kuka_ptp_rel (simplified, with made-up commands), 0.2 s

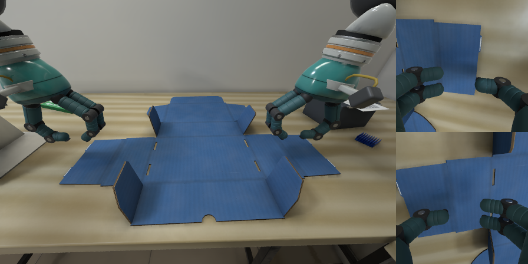R joints 75 64 -72 104 88 -70 -36, 454 -192 855, 1 18 -98, -2 98 18, 37, tips 0 -24 128, 12 29 130, -12 29 130. L joints 87 72 -93 106 97 -58 -41, 445 241 855, 0 -18 -98, -2 98 -18, 37, tips 0 24 128, 12 -30 130, -12 -30 130. Torso joints 474. Base. Head 0 34. Camera 197 0 1044, 82 0 -57, 0 -100 0

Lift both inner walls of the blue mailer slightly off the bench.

R: PTP_REL {A1 0.22, A2 0.58, A3 0.42, A4 0.44, A5 0.50, A6 -0.50, A7 -0.08}
R: GRIP(42.3)
R: SET_thumb({thumb_x 0.0, thumb_y -5.8, thumb_z 1.4})
L: PTP_REL {A1 0.30, A2 0.66, A3 0.51, A4 0.16, A5 0.61, A6 -0.76, A7 -0.48}
L: GRIP(42.3)
L: SET_thumb({thumb_x 0.0, thumb_y 6.8, thumb_z 1.4})
